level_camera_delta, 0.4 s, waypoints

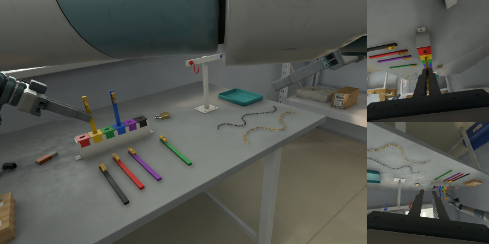R 241 189 589, -81 50 31, -47 -22 -86, 26. L -312 244 612, 66 61 44, -56 0 83, 7. Camera 369, -4 42 90, 100 9 0

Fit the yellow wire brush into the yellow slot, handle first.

R500500500 L500501500499500500521
